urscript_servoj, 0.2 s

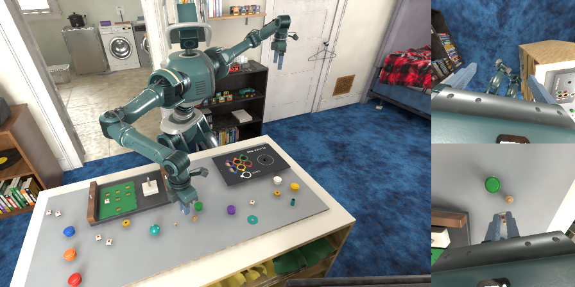R joints 84 86 -90 84 -90 84 -75, 390 -565 926, 1 0 -100, 96 -29 1, 14. L joints 129 69 -96 105 113 -114 71, 370 347 1172, 0 0 -100, 50 -86 0, 110. Torso joints 393. Base. Camera 761 -941 1573, -43 69 -58, 85 52 -2
servoj([1.4666, 1.5030, -1.5644, 1.4737, -1.5638, 1.4641, -1.3114]) # right
rq_move(222) # right
servoj([2.2492, 1.1964, -1.6831, 1.8359, 1.9697, -1.9958, 1.2400]) # left
rq_move(0) # left
set_torso([0.393])
set_base([0.000, 0.000, 0.0000])

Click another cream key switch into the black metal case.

servoj([1.4427, 1.6847, -1.5502, 1.5740, -1.5520, 1.4548, -1.2973]) # right
rq_move(254) # right
servoj([2.2498, 1.1969, -1.6828, 1.8372, 1.9694, -1.9960, 1.2406]) # left
set_base([0.000, 0.000, 0.0003])
